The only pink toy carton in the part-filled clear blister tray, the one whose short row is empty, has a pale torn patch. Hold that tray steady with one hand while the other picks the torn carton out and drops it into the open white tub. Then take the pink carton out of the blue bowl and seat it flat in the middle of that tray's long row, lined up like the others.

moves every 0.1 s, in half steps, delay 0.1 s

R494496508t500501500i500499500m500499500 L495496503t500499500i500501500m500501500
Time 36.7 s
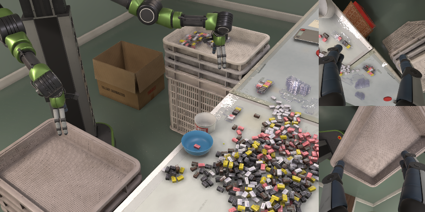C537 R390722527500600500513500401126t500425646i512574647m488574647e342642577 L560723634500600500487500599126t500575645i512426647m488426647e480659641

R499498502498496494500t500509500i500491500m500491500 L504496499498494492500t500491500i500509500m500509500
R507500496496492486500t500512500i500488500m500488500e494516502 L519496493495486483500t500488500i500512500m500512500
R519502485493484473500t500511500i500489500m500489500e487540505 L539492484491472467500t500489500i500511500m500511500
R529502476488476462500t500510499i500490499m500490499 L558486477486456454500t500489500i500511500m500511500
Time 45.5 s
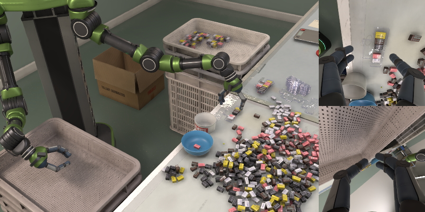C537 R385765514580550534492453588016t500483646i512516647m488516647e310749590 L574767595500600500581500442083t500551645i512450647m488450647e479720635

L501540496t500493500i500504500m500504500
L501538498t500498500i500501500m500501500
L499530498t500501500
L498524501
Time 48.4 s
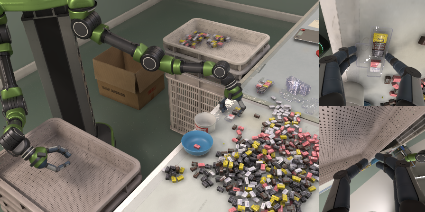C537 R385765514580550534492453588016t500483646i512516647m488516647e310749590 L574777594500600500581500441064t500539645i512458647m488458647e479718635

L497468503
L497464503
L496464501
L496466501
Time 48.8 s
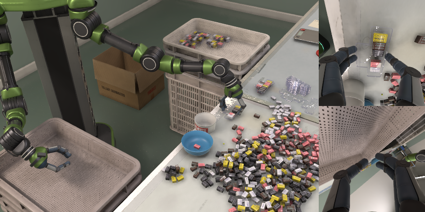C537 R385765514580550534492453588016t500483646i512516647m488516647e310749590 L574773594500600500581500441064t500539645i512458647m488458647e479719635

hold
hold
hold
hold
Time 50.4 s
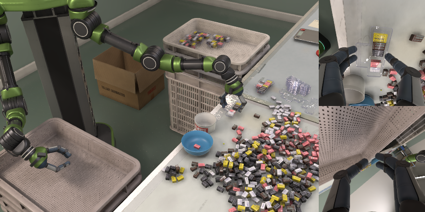C537 R385766514580550534492453588016t500483646i512516647m488516647e310749590 L575770594500600500581500441064t500539645i512458647m488458647e479718635

L488454493
L479436483500502500500
L468434471500506500500
L448448451500512500500
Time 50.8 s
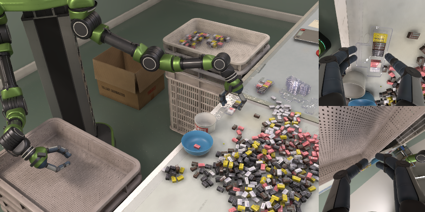C537 R385765514580550534492453588016t500483646i512516647m488516647e310749590 L573763592500600500580500441064t500539645i512458647m488458647e478719634

L431466433500518500500
L415484419500522500500
L406494409500524500500
L401496406500526500500
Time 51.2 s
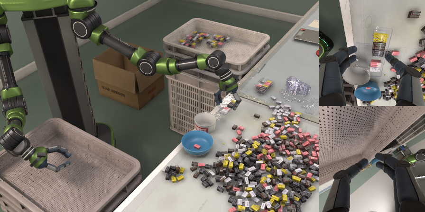C537 R385766514580550534492453588016t500483646i512516647m488516647e310749590 L563758581501600500574500433064t500539645i512458647m488458647e473725628

L399496406500526500500
L400498408501528502500
L398498409501526502500
L398498411501526502500
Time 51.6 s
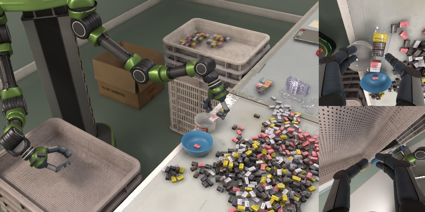C537 R385766514580550534492453588016t500483646i512516647m488516647e310749590 L547758566501600500564500423064t500539645i512458647m488458647e465731622

L396500411498526501500
L395500414498526501500
L393502414498528501500
L392502417500526500500
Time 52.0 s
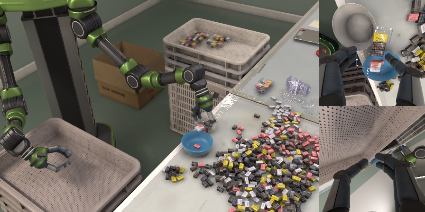C537 R385766514580550534492453588016t500483646i512516647m488516647e311749590 L531759551500600500552500415064t500539645i512458647m488458647e458735616

L390500417500526500500
L388502420500526500500
L388502420500526500500
L387502422500526500500
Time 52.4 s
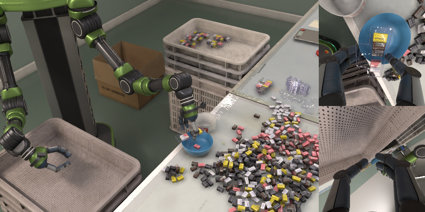C537 R385766514580550534492453588016t500483646i512516647m488516647e311749590 L514759537501600500539500408064t500539645i512458647m488458647e450737610

L387502424500526500500
L382504429501528502500
L380504434501528502500
L375504441501526502500
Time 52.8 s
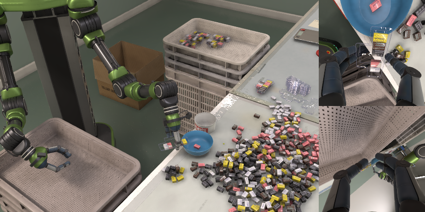C537 R385766514580550534492453588016t500483646i512516647m488516647e311749590 L496760525501600500525500403064t500539645i512458647m488458647e442739605

L373504448498526501500
L371506455498526501500
L370506461498524501500
L368508468500524500500
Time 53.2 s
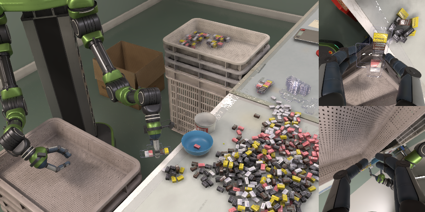C537 R385766514580550534492453588016t500483646i512516647m488516647e311749590 L476761516500600500510500401064t500539645i512458647m488458647e433742602

L365506475500524500500
L363508482500524500500
L363508488500522500500
L363508490500522500500
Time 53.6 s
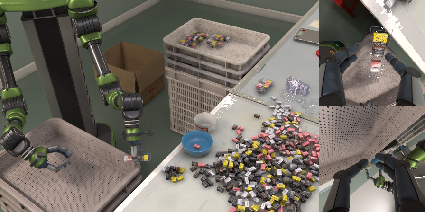C537 R385766514580550534492453588016t500483646i512516647m488516647e311749590 L454763512501600500497500400064t500539645i512458647m488458647e423746601

L364508492501522502500
L368508493501522502500
L379512494501520502500
L395512494500518500500
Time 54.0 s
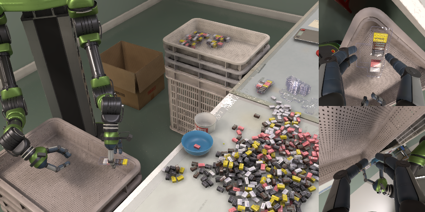C537 R385766514580550534492453588016t500483646i512516647m488516647e311749590 L433765510500600500485500401064t500539645i512458647m488458647e414749602

L414516495500514500500
L429520496500512500500
L439522497500510500500
L446524500500508500500
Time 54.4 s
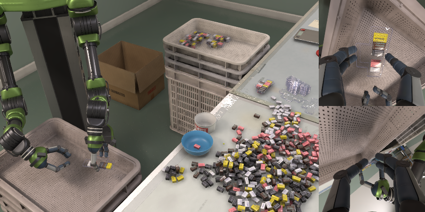C537 R385766514580550534492453588016t500483646i512516647m488516647e311749590 L419768509501600500477500403064t500539645i512458647m488458647e409751602

L454522499499506502500
L469516502499504502500
hold
L494500502500502500500
